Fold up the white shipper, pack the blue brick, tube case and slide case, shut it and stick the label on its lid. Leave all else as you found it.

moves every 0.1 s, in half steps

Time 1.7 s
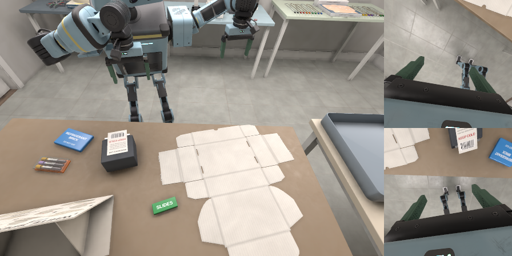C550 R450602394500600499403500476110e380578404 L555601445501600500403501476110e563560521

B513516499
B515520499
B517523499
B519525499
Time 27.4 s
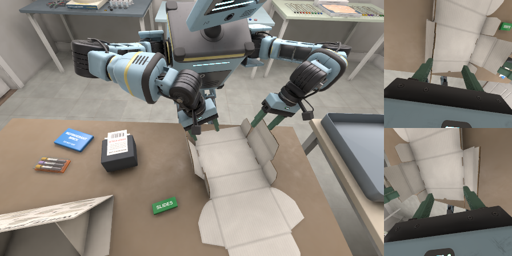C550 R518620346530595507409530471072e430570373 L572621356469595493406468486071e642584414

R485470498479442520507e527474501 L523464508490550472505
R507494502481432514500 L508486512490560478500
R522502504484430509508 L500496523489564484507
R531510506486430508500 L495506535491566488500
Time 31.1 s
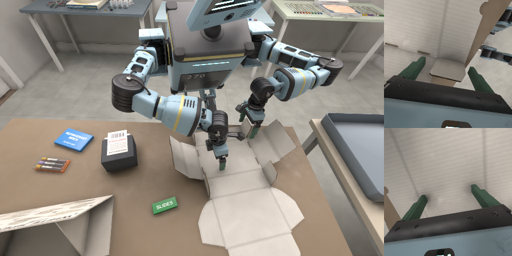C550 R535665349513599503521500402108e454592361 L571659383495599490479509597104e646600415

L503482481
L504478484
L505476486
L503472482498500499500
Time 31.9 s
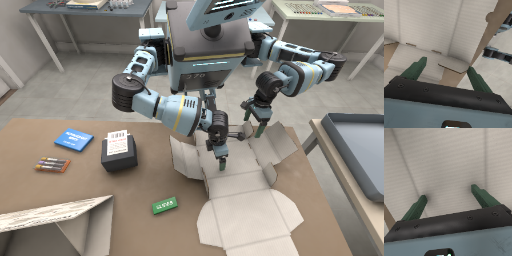C550 R535665349513599503520500402108e454592361 L573648375496599489479510597099e644594414

L508482461496500499500
R499524504500498500503 L509484456494500500492
L510492454494500500500
L512502451496498499492
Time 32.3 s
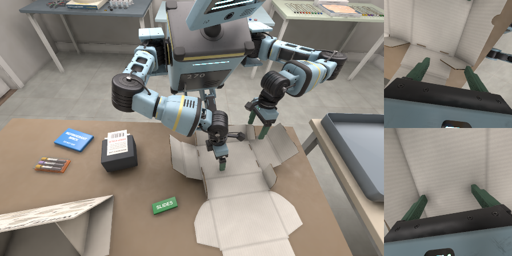C550 R535665349514599503520500402109e454592361 L574643368495599487479512597085e643592413

L510514452502498499500
L504524453508500500500
L503532458511502501500
R497518505 L505536464511502501500
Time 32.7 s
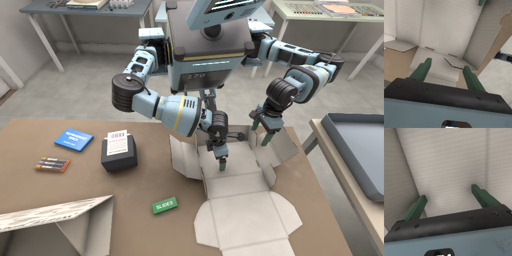C550 R535665349514599503520500402109e454592361 L575644359494600493479505598077e639594409

R499492502 L505538472508500500500e483512484
R498462501 L503536481504500501500
R503424495 L500532492
R503406495e494448510
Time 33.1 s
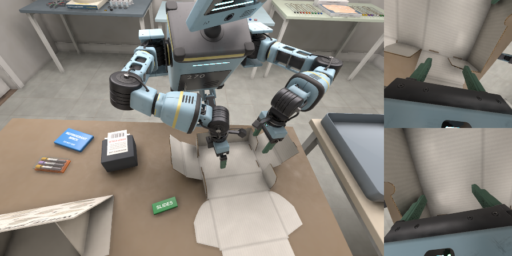C550 R535657349513599503521500402110e453588362 L575646354492600499480499598076e636595406

R502408506
R498422521 L502524506
R497468542502500499500
R494520555506500500500
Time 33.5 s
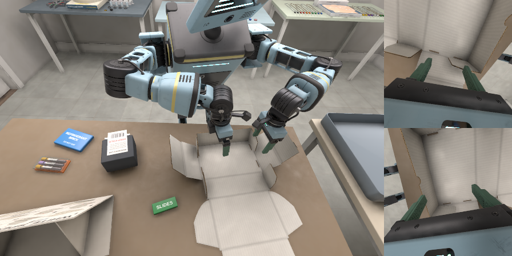C550 R535642352514599503521500402110e451580364 L575646354492600499479500598076e636595406

R497564536509498502500e504526493
R502586508511498503500e513544488
R505584495513498503500e518550489
R502572493511498503500e514544492
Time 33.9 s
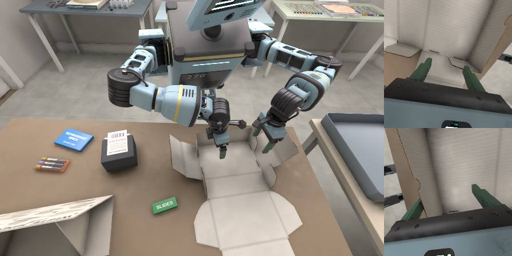C550 R535658358512599511522508403110e453588362 L575646353492600498479500598076e636594406

R500554494507500502500
R502540493502500499500
R501524496 L501516504499500498500
L501516502
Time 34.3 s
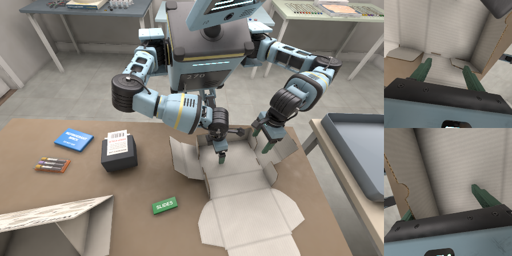C550 R535664357512599512522510403109e454592361 L575647354492600498479500598076e636595406

hold
hold
L501480498499500498511
L504450484502502499519
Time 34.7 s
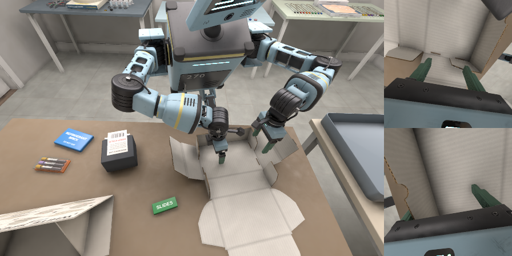C550 R535664357512599511522508403109e454592361 L576645354493600499479499598081e636594406

L514454444502502501500
L523482411506502500508e451490466
L527504401508502500500e439494461
L524510406509500502500
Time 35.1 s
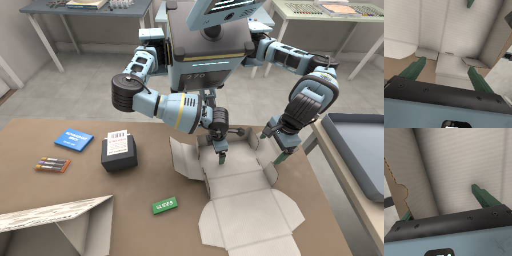C550 R535664357512599511522508403109e454592361 L580639339492600503481495598103e627591400

L521532424507500502500
L515570448
L509594471
L505594486499500498500
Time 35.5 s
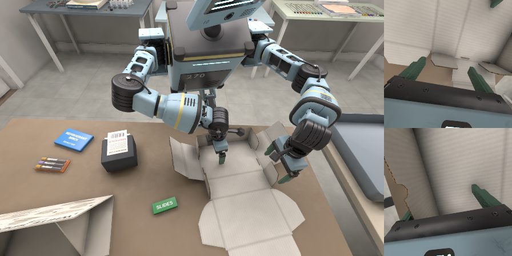C550 R535664357512599510522508403109e454592361 L583648328491599507481491598103e617598394

L500562500
L497522511500500500500
L498494515
L499482513e516482506
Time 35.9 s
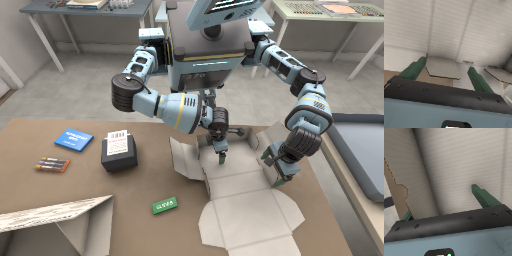C550 R535664357512599510522508403109e454592361 L582657330491599507481492598103e619602395

L498478509502500499500
L495476514
L497472518504500501500
L496472522
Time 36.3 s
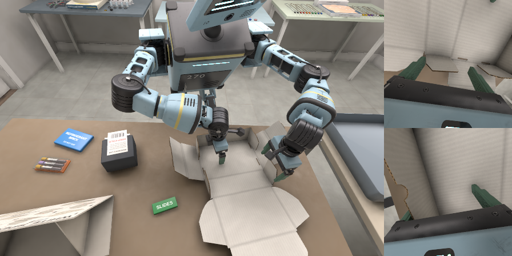C550 R535664357512599510522507403109e454592361 L582652332492599507481491598104e622598396

L493476527504502501494
L492478531
L493480535507500502492
L492484538
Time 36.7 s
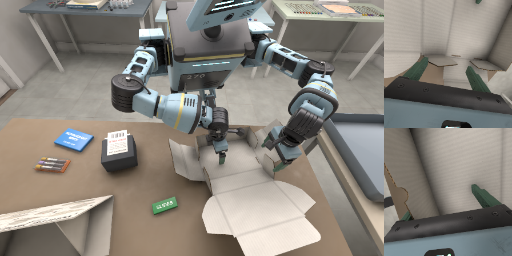C550 R535664357512599510522507403109e454592361 L581646338491599508481490598092e626596399

L492492539506500500492
L491498544509502502500
L491506544509502502492e521496515
L489516542
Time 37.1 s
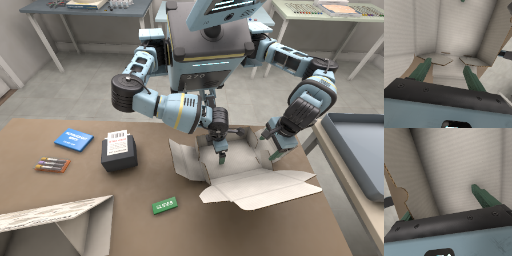C550 R535664357512599510522507403109e454592361 L579643345491599510481489598078e630594402

L488522539
L489526534
L491528527
L494528522
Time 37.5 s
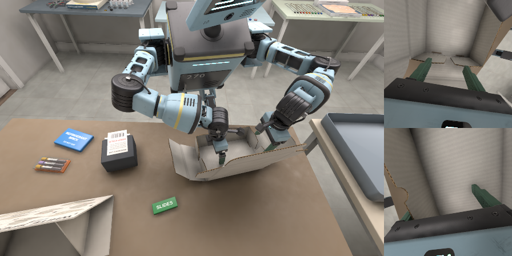C550 R535664357512599510522507403110e454592361 L576644354491599510481489598077e634595404

L496530516498500499500
L498534507482498497500
L499534502481498497500
L500530500
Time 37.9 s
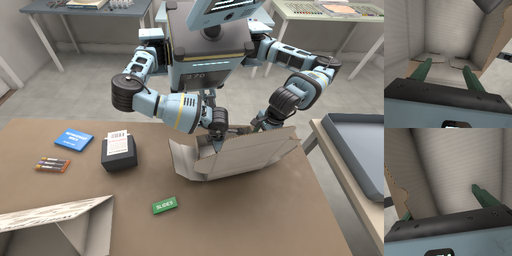C550 R535664357512599510522507403109e454592361 L575647356493600497480501598076e638595407

L500528500502500499490
L500528500504500499500
hold
hold
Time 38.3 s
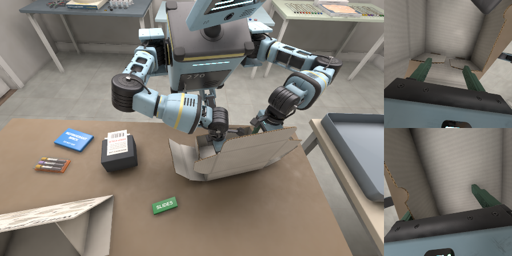C550 R535664357512599510522507403109e454592361 L575647356493600497480501598076e637595407

hold
hold
L502522499502500499491
L502524499
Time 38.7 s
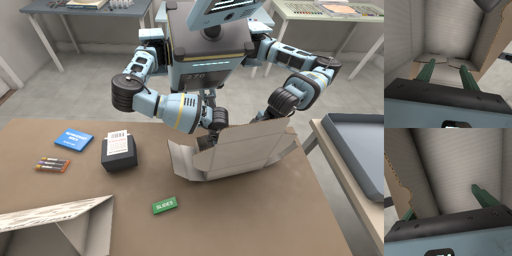C550 R535664357512599510522507403109e454592361 L575648357493600498481500598057e637596407

hold
hold
hold
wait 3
R499492502505498503500
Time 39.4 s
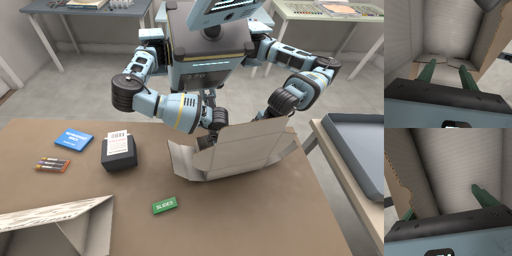C550 R535664357512599510522507403109e454592361 L575648357493600499481500598057e637596407

R499460502502498501495
R496422501498500501500e488452508 Le500506500
R490404503494506502486e485438512
R479400498494518502500e469440517
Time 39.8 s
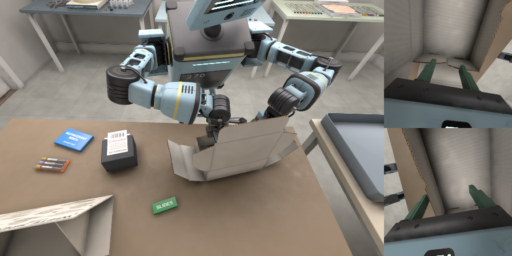C550 R534650357512599507521505402092e451583363 L575648357493600499481500598057e637596407

R464412491498530501482e453452519
R442432477507544496500e431472521
R423458467517556493478e413492524
R414476459522562490500e406506528
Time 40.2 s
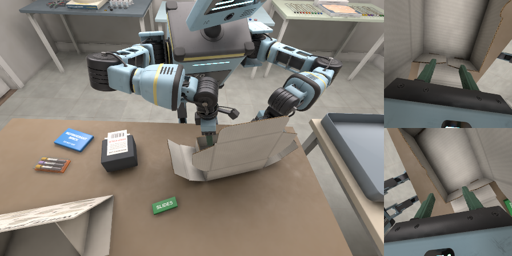C550 R522635353516598507489509401060e437577368 L575648357493600499481500598057e637596407

R413482455522564490478e411512531
R413484455522564490500e416516533
R413484455522564490479e419514539
R415486455522564490500e431514537
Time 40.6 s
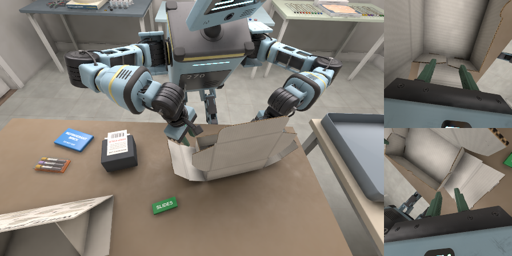C550 R503630344530595512446527420024e418580375 L575648357493600499481500598057e637596407

R417490454522564490485e436520538
R423510453525560485500e445528534
R435538458528554482493 L503520497
R450566462528544480500
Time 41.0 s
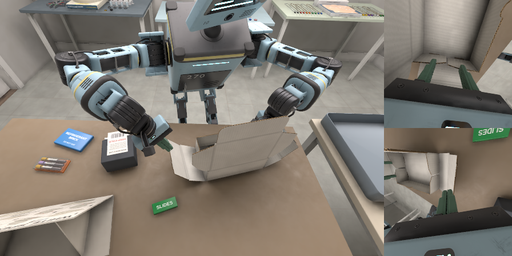C550 R486632335545588513422546457000e406586383 L575648357493600498481500598056e637596407

R471582471523532479500
R508574483518522483500
R541552497511516489500
R558518507507508494500e518498483
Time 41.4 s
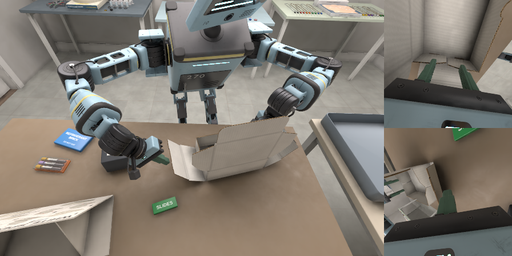C550 R486647331559580515423561480000e405595382 L575648357493600498481500598056e637596407

R559488511501502498514
R557470511
R559472513500500500533
R553488510
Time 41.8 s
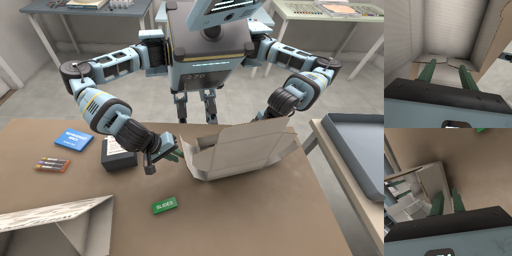C550 R498642334560579515423561481028e409591379 L575648357493600498481500598056e637596407

R544500511500500500529
R542512509499498502500
R544520509498498507500
R550522509497500518500e547472475
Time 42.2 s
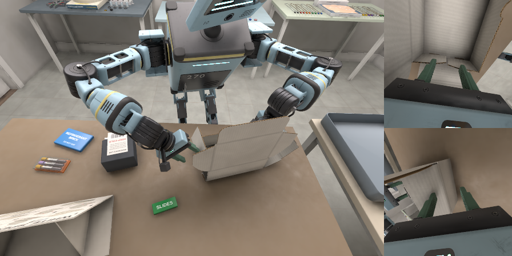C550 R508644337558580514422560480057e415591375 L575648357493600498481500598056e637596407

R555520510493500529491
R553512510492500533500
R542510509492500533500
R533512506492500531500
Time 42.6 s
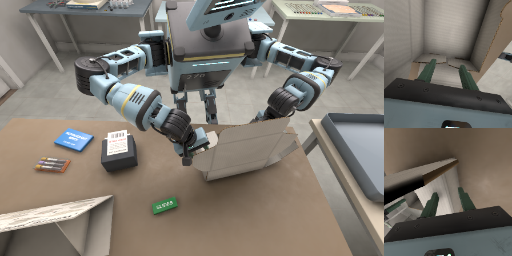C550 R518646339539592510411540478048e429582369 L575648356493600498481500598057e637596407

R522522504492500531500
R513526501489500530500
R506526498487500528500e557468495
R502530499482502526497e549468499
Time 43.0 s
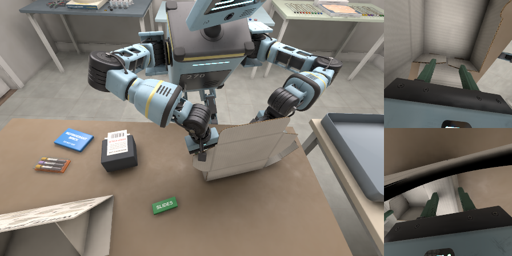C550 R521650340518598502405518476048e442575367 L575648357493600498481500598057e637596407

R499532498479502522495e545480498
R495540497476502517500e528496496
R495544495472502512500e515510494
R495546495474502503500e505514495
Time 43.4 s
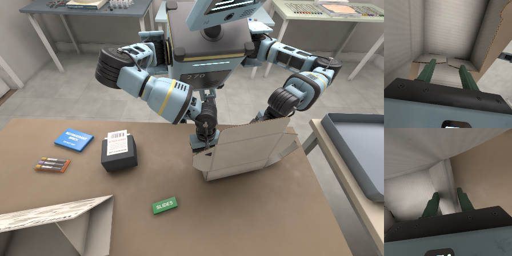C550 R521657340506598484403502476043e448573366 L575648357493600498481500598057e637596407

R495542495479500498485e496518495
R489528497487500497500e489516497
R486514495496500499484
R483504492
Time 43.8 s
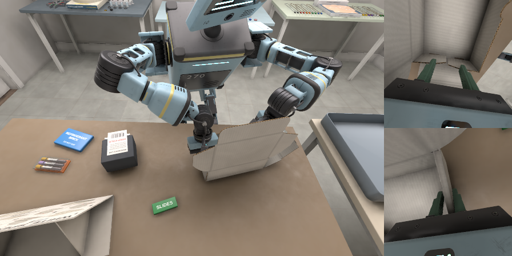C550 R518663339506596473403500476016e446576366 L575648357493600498481500598057e637596407

R488500493502500499492
R490500494500500500485
R497498497
hold
R499498496
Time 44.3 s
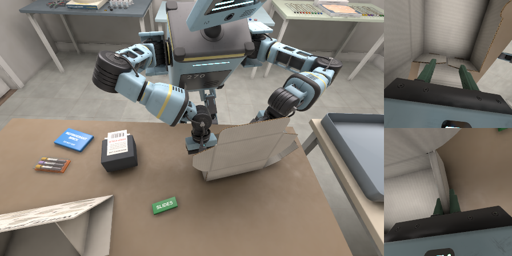C550 R517663339506596473403499476008e445576366 L575648356493600498481500598057e637596407

hold
hold
R499502496487500499507e496506499
R499506496475500499500e491518496
R499510496471500502500
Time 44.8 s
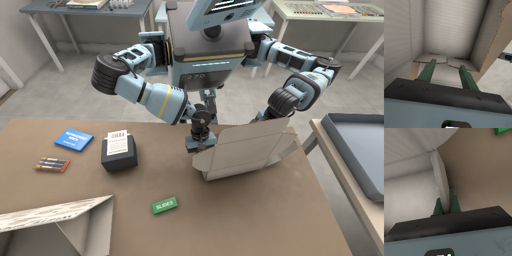C550 R517663338508593463403499476009e443578366 L575648356493600498481500598057e637596407

R499516498483500505500
R500522500491500506500
R498526501
R498530501
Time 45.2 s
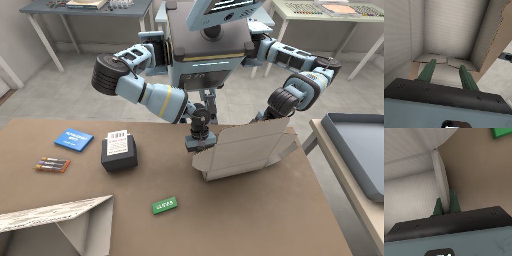C550 R517663338508591459403498475009e443578365 L575648356493600498481500598057e637596407

R498534501495502505510
R498534501495502505504
R499534502
R498532501
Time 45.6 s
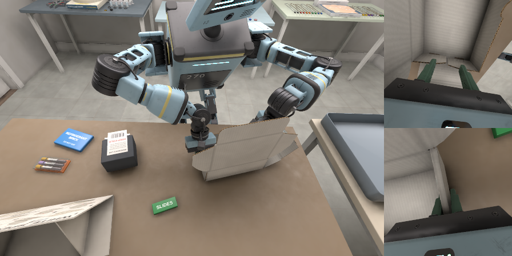C550 R517664338508591460403497475014e444579365 L575648356493600498481500598057e637596407

R500532500
R500532500
R500530500497502503500
R500518500504502501500
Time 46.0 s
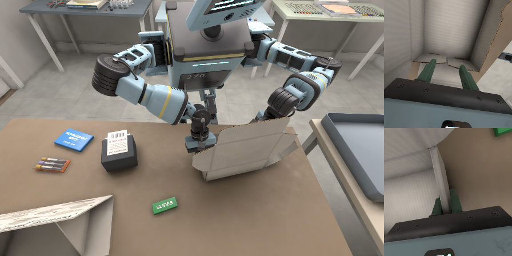C550 R517664339508592461403498475014e444579365 L575648356493600498481500598057e637596407

R502504499512502499486
R503500495
hold
R503500497498500499500
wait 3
R503500495490500503507
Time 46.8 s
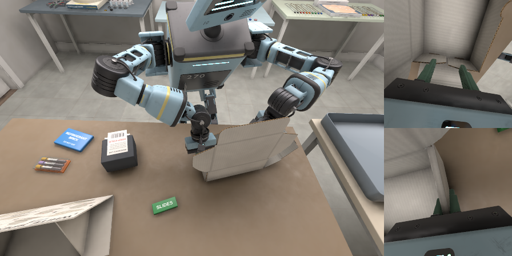C550 R517664339508594468403500476009e443579365 L575648356493600498480500598057e637596407

R501504496481500505500
R501510496478500504500
R499516498e520500497
R499522498e517504495
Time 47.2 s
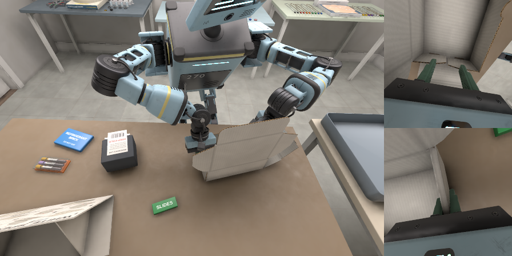C550 R517664338508592462403498475009e443579365 L575648356493600498481500598057e637596407

R499528498489502505500e521506494
Re517512493
hold
hold
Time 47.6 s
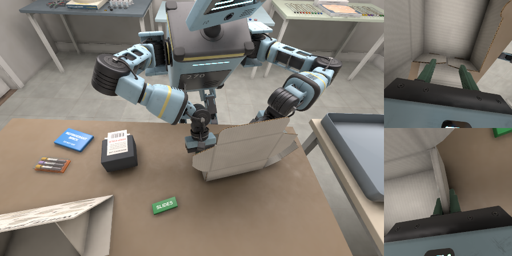C550 R517664338508592461403498475009e444579365 L575648356493600498481500598057e637596407

R500518500497502505509
R500508500501502504500
R500500500503502503500
R500494500502502501500
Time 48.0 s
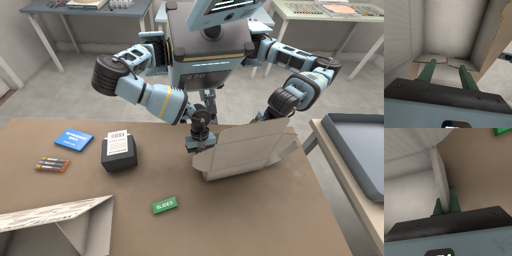C550 R517664339508593463403498476010e443579365 L575648356493600498481500598057e637596407

hold
R501498498500500500500
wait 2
R501502498 L501518498500500500506
R499506498 L503516497
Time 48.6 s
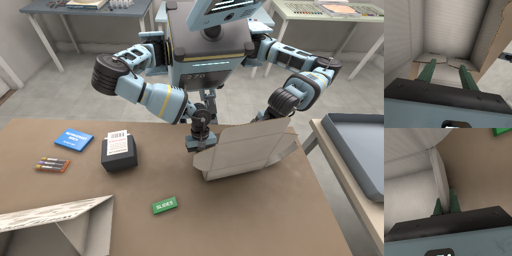C550 R517663339507593464403498476009e443578366 L575648356493600498481500598057e637596407

hold
L503520497
R499506498495500504500
R501512498491500505500
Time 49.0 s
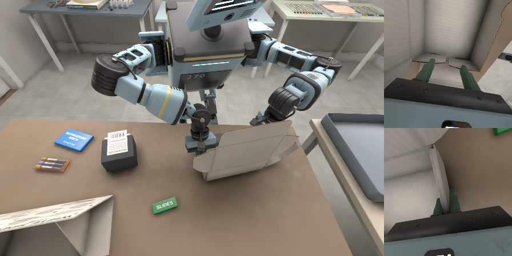C550 R517663339508593463403499476009e443579365 L575647356493600498481501598062e638596407

R501516498490500503500e516496498
R499522498490500503500e514504496
R500526500e511510495
R500530500
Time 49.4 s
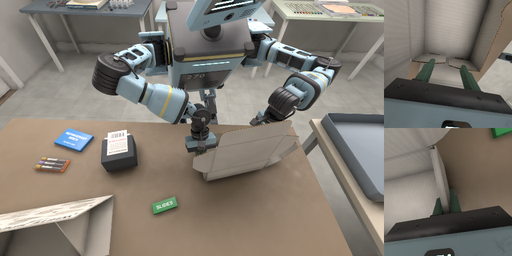C550 R517664338508591460403497476010e444578365 L575647356493600498481501598062e637596407

R501530502497500503509
hold
hold
R500526500
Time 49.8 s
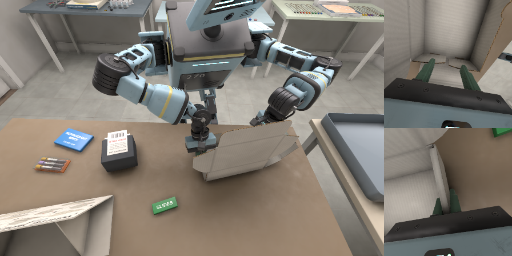C550 R517664338507592461403497476010e444578365 L575647356493600498481501598062e637596407

hold
hold
R500528500493500504510
R500530500493500504503
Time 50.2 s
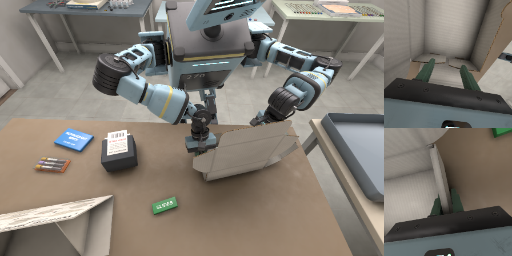C550 R517664338507592460403497476020e444578365 L575647356493600498481501598062e638596407

hold
R500532500
hold
R500530500494502502500
